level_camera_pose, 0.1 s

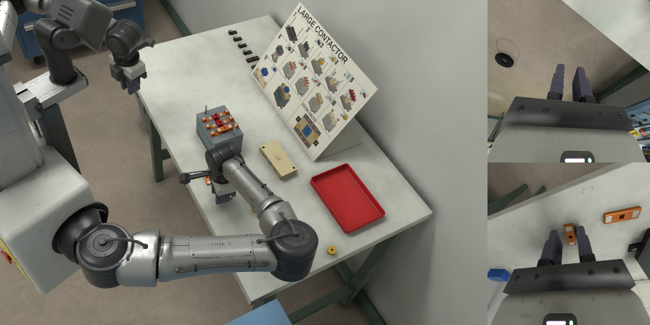R 38 1155 726, 1 100 0, -33 0 94, 27. L -235 1013 989, 0 100 0, 74 0 -67, 18. Base. Camera 1188, 7 81 59, 100 -9 0
R510789431501600500467500594027 L441753497500600500574500433018 B500500500

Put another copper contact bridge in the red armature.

R509790432
